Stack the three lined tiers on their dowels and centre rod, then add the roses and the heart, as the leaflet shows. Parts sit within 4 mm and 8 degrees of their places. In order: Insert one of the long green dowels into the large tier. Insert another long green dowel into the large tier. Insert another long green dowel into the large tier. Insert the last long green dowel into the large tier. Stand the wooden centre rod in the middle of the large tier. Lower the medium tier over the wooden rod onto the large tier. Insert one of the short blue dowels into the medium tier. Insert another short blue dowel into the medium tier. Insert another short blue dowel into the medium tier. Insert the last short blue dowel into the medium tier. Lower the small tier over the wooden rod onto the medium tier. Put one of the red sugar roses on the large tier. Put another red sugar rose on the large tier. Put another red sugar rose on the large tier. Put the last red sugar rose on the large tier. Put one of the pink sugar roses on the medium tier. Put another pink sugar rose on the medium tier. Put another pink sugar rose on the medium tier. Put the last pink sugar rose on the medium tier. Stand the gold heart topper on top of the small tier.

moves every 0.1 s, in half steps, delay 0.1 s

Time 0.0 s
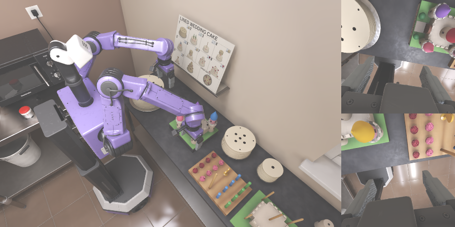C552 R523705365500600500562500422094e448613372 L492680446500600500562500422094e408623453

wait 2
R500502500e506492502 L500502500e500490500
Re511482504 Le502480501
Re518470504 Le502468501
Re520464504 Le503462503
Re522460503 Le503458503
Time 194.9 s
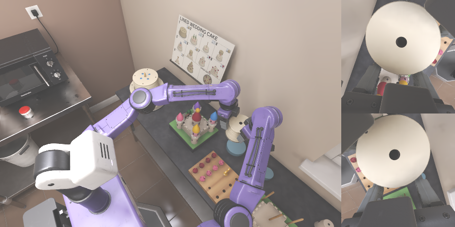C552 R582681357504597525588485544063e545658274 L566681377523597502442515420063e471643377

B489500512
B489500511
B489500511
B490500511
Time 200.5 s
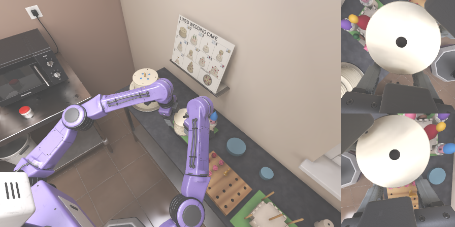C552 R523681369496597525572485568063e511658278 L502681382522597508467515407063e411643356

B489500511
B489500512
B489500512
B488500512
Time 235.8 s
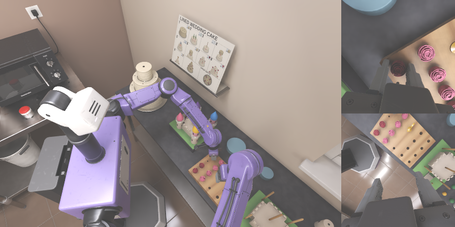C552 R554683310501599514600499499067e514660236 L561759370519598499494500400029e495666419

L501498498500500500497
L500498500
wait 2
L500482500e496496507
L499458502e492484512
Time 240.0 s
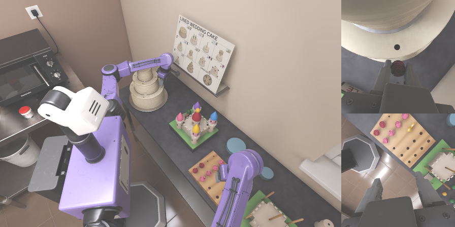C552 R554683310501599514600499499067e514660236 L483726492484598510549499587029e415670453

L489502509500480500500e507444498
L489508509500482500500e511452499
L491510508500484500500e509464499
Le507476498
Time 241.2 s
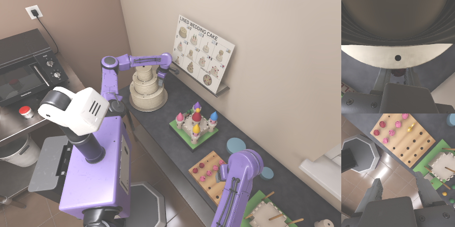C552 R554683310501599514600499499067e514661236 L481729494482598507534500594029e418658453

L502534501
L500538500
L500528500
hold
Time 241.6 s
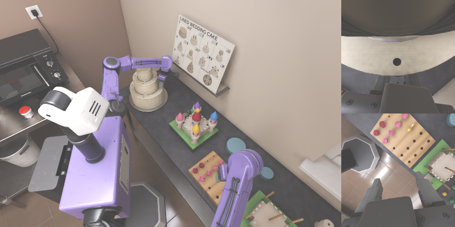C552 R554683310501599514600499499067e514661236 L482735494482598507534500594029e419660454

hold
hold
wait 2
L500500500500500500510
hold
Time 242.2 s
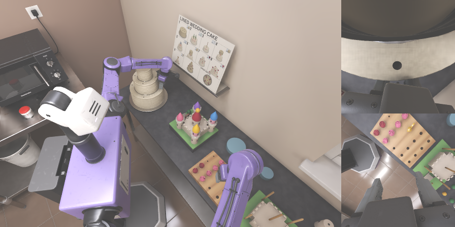C552 R554683310501599514600499499067e514661236 L482736494482598507534500594029e419660454

hold
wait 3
R500486500 L501482498
R500466500 L499464496500504500500
R500436500 L499448483500516500500
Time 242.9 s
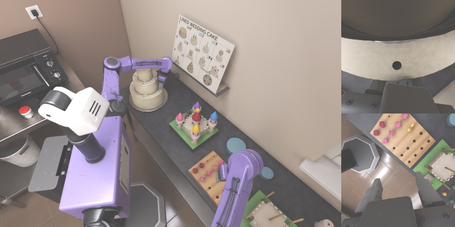C552 R554683310501599514600499499067e514660236 L482735494482598507534500594039e419660454

R498416499 L498448466500534500500
R498416499 L500466441500560500500
R498434499 L502488416500582500503
R501464498 L502516396500594500500
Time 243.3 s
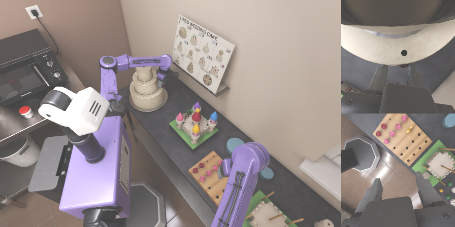C552 R554670311501599514600499499067e513651238 L482727489483598510550500587039e415657452

L502532383500598500500
L504544375497596501500
R500500500 L504550369497594501500
L506556363497586501500
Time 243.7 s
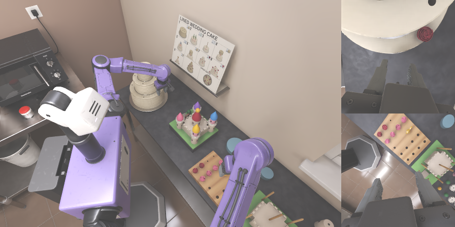C552 R554666310501599514600499499067e513648239 L482731471492598518589499546042e407654449

L508556358498580499500
L514554351498570499500
L520550347498562499500
L527546343500552500500
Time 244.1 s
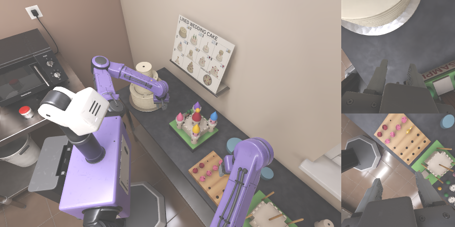C552 R554666310501599514600499499067e513648239 L484740447501598520600500499042e407655450

L536542343500546500500
L546534345500542500500
L556526346498538499500
L569516350498536499500
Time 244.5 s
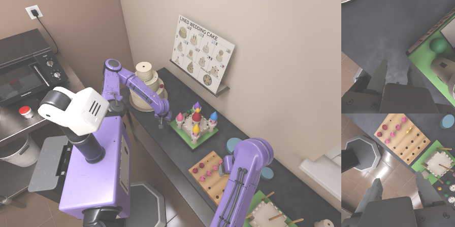C552 R554666310501599514600499499067e513648239 L490748420506598519595500469042e422665455

L579508353498534499500e657602475
L591500359500534500500e660598455
L598494364500532500500e655586436
L605488368498532499500e647568421
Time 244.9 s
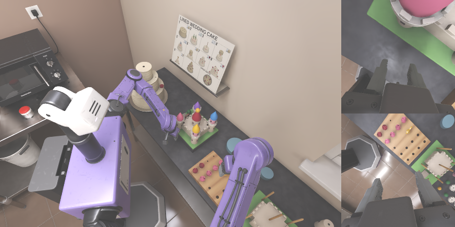C552 R554666310501599514600499499067e513647239 L503750395509598517587500450042e448682452

L610484374498534499500e638548412
L617482378498534499500e625534404
L620484383499534497500e613524398
L615492392499532497500e596518396
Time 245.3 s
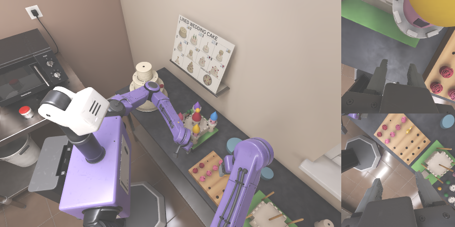C552 R554666310501599514600499499067e513648239 L521748373512598515575501434042e473692438

L604502405499528497500e575518402
L576514434498520499500e549518427
L546522462498512499500e523518455
L519522485
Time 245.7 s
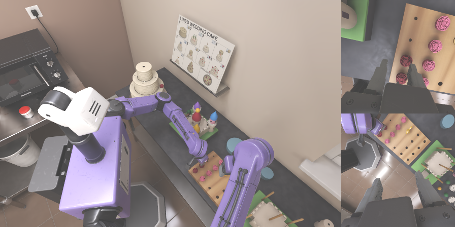C552 R554666310501599514600499499067e513647239 L539748356514598512563501422042e487695421

hold
hold
L501500503
hold
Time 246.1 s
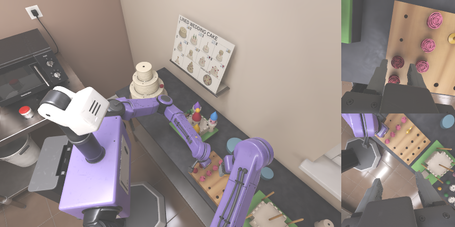C552 R554666311501599514600499499067e513648239 L542751354515598511561500421042e488697419

L502502501
L502516501501500498500
L502530501
L502542501
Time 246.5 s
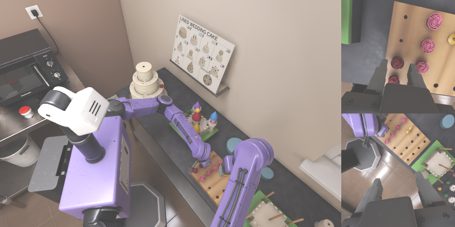C552 R554666310501599514600499499067e513648239 L542751354515598511561500421042e488697419

L502544501e492522493
L500532500
L500516500500502500500
hold
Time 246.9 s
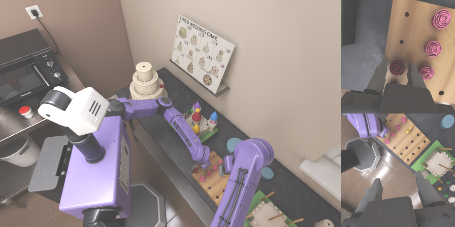C552 R554666310501599514600499499067e513648239 L542758355515598512561500421042e487700418

L500500500500500500494
hold
hold
hold
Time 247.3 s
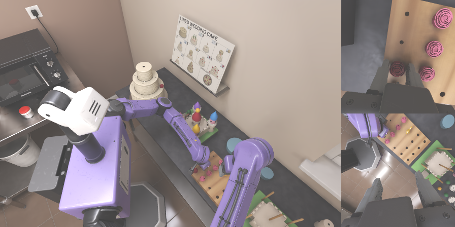C552 R554666310501599514600499499067e513648239 L542759355515598512561500421036e487701418

L500500500500500500491
hold
L500500500
hold
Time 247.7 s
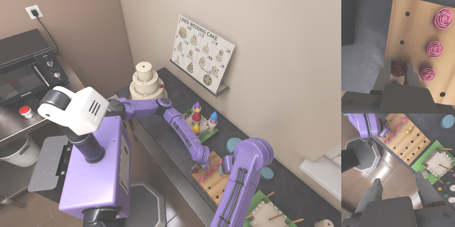C552 R554666310501599514600499499067e513648239 L542759355515598512561500421029e487701418

L500500500500500500497
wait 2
L500482500
L499458502
L495416509500502500500e507464519
L488384519500504500500e505450531
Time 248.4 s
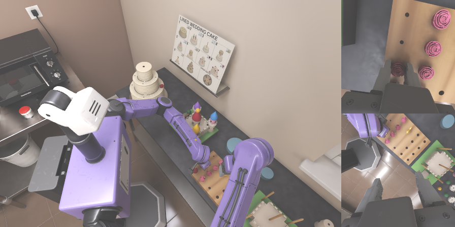C552 R554666310501599514600499499067e513648239 L542756355515598512561500421029e487699418

L474364542500508500500e494434553
L461362563500512500500e477428570
L448370584502516501500e456428585
L438380596502518501500e438432589
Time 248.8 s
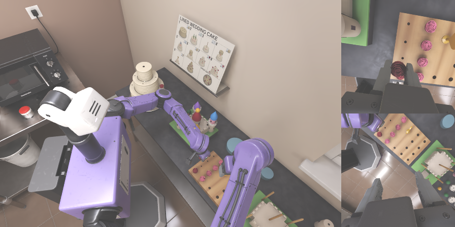C552 R554666310501599514600499499067e513648239 L539735360516598511558499419029e486689426

L431392604502520501500e418440591
L425400608501520503500e402442590
L420410613501520503500e385444585
L416414618501520503500e369448575
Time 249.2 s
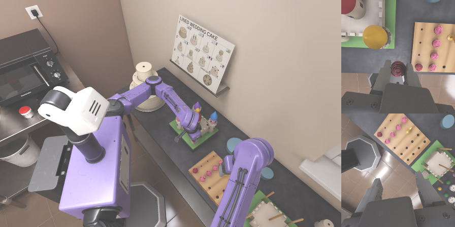C552 R554666310501599514600499499067e513648239 L528716377518598509548499412029e474679441

L411422619501520503500
L406428621501520503500
L403436620501518503500
L398442621502518501500
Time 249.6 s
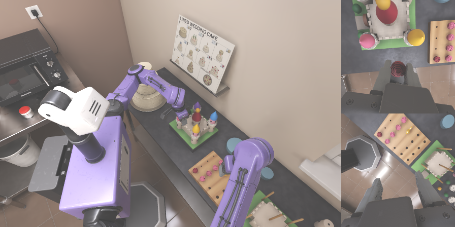C552 R554666310501599514600499499067e513648239 L513702397519598507537499407029e449670453

L395448618502516501500
L389454618501516503500
L386462614499514502500e314498444
L381466615499514502500
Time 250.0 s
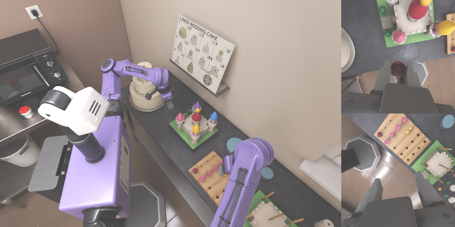C552 R554666310501599514600499499067e513648239 L496693417520598506528500404029e415662453

L382472613499512502500
L379474615501512503500
L379478615501510503500
L379480615501510503500
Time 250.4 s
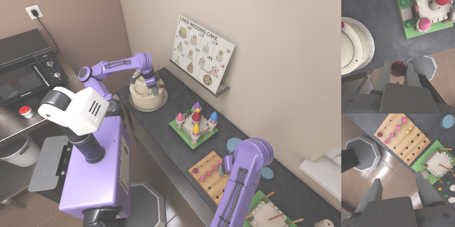C552 R554666310501599514600499499067e513648239 L476687436520598504520499402029e388666440

L382478618499510502500e443530442
L386474621500510500500e458518453
L392470627502512501500
L397468631501512503500
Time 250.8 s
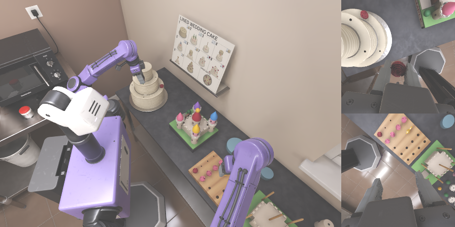C552 R554666310501599514600499499067e513647239 L456683455520598502514499401029e376672429

L406470636501514503500
L414480638501514503500
L426508634502514501500e524496529
L435540624502514501500e525512527
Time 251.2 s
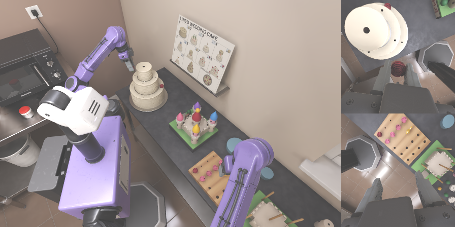C552 R554666310501599514600499499067e513647239 L439678478520598500506499400029e376669429

L450584604502512501500e521542519
L461618582502510501500
L475646557
L485656539501504503500
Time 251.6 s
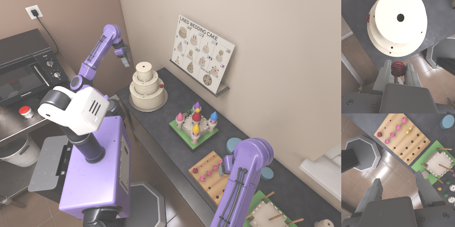C552 R554666311501599514600499499067e513648239 L430689496521598499498499400029e380674433

L492652525e530616486
L496640513
L498614506502502501500
L499588502
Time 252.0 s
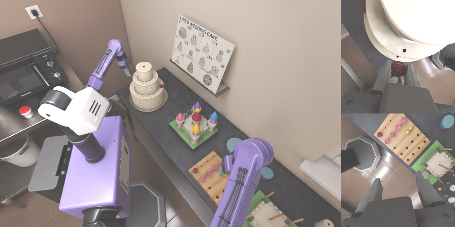C552 R554666311501599514600499499067e513648239 L428715502520598498497499400029e385693432

L500552500
hold
L500506500
hold
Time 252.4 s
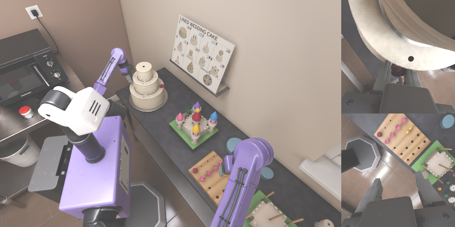C552 R554666310501599514600499499067e513648239 L428727502520598499496500400029e387701429

hold
L497504495
L494508492
L494516492
L496520494e506520489
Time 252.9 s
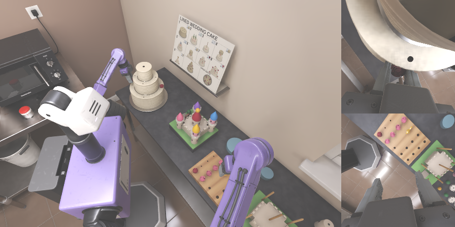C552 R554666310501599514600499499067e513648239 L427728502520598499496500400029e387702429

L499524497
L501528498
L500530500
L500530500
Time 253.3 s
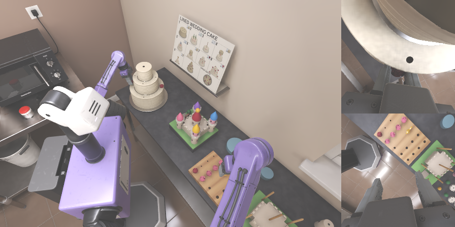C552 R554666310501599514600499499067e513648239 L427732501520598499496500400029e388705427

L500520500
hold
hold
hold
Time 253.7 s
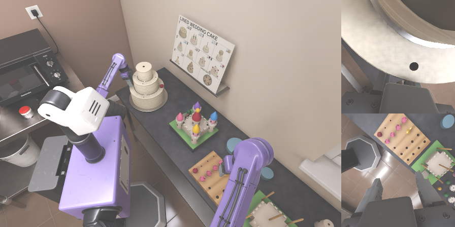C552 R554666310501599514600499499067e513648239 L427736501520598499496500400029e389707426

L500498500500500500510
hold
hold
hold
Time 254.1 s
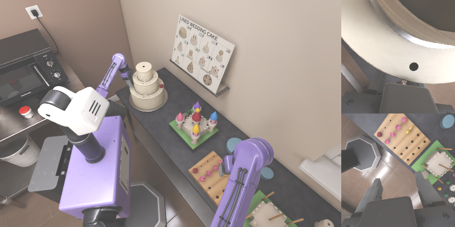C552 R554666310501599514600499499067e513648239 L427735501520598499496500400039e389707426

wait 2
L500478500
L501452498e489474509
L501410496e477448518
L502380492e469424524
L507352483500498500500e461400523
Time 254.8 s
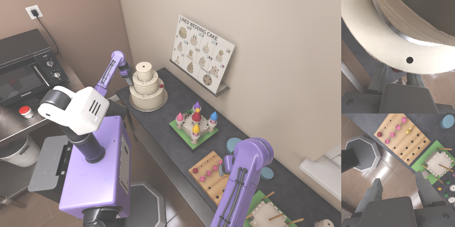C552 R554666311501599514600499499067e513647239 L427729501520598499496500400039e387703428

L516342469500498500503e460384519
L529344450e462386507
L542356429500498500500e465388497
L560384404e470410488
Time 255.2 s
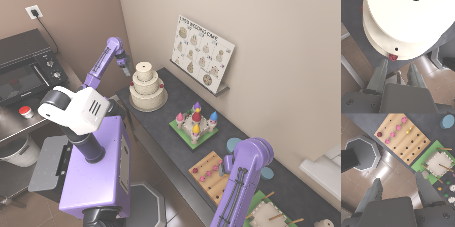C552 R554666311501599514600499499067e513648239 L429703497520598500497500400042e380685431

L575414383498496499500
L590454371498494499500
L597482367498492499500
L605508368498492499500e500486500
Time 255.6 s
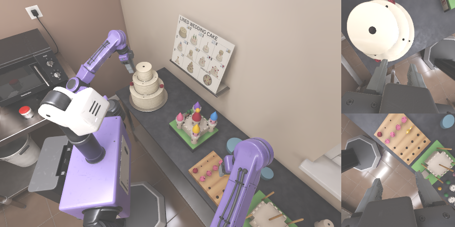C552 R554666310501599514600499499067e513648239 L441686479519598500499501400042e376671428

L612520372498492499500e513492517
L618530376499492497500e529494533
L620536381499490497500e545488548
L621542384499490497500e563488560
